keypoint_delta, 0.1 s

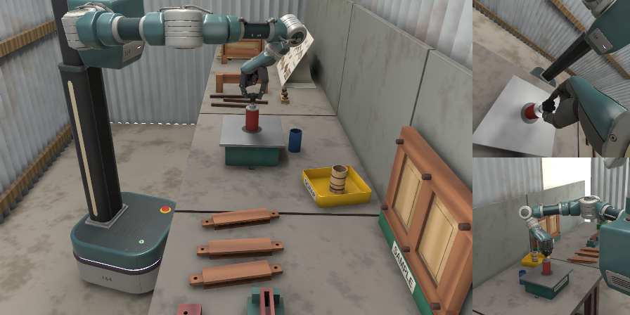R 57 429 1178, 0 100 0, -99 0 14, 13, tips 15 27 124, 15 66 125, 7 45 64, -10 43 57, -21 41 52. Base. Camera 634, 1 48 87, 100 -1 0

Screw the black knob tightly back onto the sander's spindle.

R500505499487500503514500499t501507499i501494499m500500500r500500500l500500500
